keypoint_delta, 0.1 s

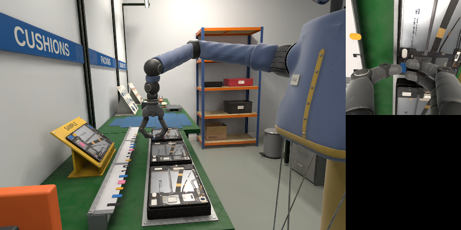R -106 324 1098, 0 100 0, 100 0 8, 7, tips 0 -15 158, 15 14 160, -15 14 160. Base. Camera 1163, -1 18 98, 100 3 0

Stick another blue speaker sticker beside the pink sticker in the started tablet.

R500501500495500501505500501t500497500i500503500m500503500 B500500500
